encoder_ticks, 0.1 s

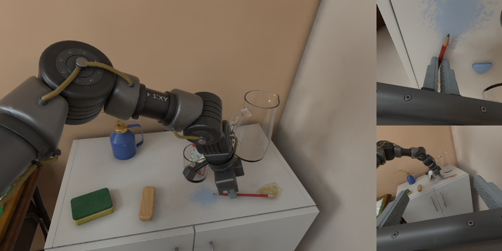R joints 69 42 -40 144 -44 -15 -68, 414 -34 332, 30 95 -7, 95 -31 -5, 110. L joints -58 119 28 79 -39 18 101, 569 604 28, 34 -6 -94, 20 98 1, 6. Torso joints 601. Camera 353 228 572, 17 77 -61, 98 -19 4
2828,2527,1598,3684,1546,1881,1272,110,1390,3405,2370,2943,1602,2253,3194,6,601

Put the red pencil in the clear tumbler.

2829,2527,1598,3683,1546,1882,1274,110,1490,3423,2302,2991,1554,2254,3144,0,601
